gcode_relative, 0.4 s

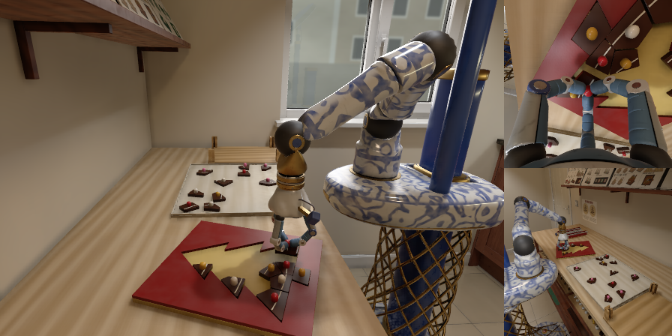R 402 320 48, -1 0 -100, 99 -16 -1, 9, tips 0 -12 132, 11 6 132, -11 6 132. Base. Camera 525 909 435, -6 -95 -32, -100 6 2

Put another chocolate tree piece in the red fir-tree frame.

G91 G1 X0.9 Y1.8 Z-6.5 A0.0 B0.0 C0.0 S0.0
